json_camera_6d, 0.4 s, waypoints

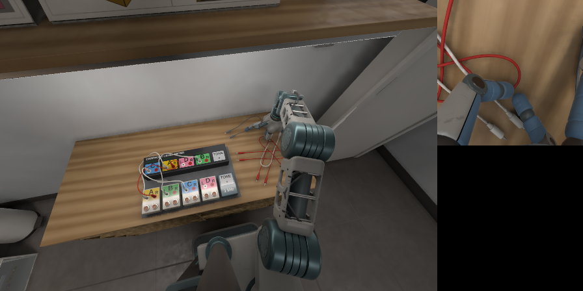R 267 -54 814, 0 50 87, 33 -82 47, 5, tips 0 -6 154, 114 0 146, 0 17 157, -114 0 146. Base. Head 78 60. Camera 696, 0 -50 -87
{"arm": {"position": [0.267, -0.054, 0.814], "rotation": [-0.945, -0.284, 0.162, 0.327, -0.819, 0.472], "gripper": 0.005, "thumb": [0.000, -0.006, 0.154], "index": [0.114, 0.000, 0.146], "middle": [0.000, 0.017, 0.157], "ring": [-0.114, 0.000, 0.146]}, "base": [0.000, 0.000, 0.000], "head": [1.363, 1.048]}

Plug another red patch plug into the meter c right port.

{"arm": {"position": [0.267, -0.053, 0.817], "rotation": [-0.945, -0.284, 0.162, 0.327, -0.818, 0.473], "gripper": 0.017, "thumb": [0.000, -0.021, 0.159], "index": [0.114, 0.000, 0.146], "middle": [0.000, 0.017, 0.157], "ring": [-0.114, 0.000, 0.145]}, "base": [0.000, 0.000, 0.000], "head": [1.362, 1.048]}
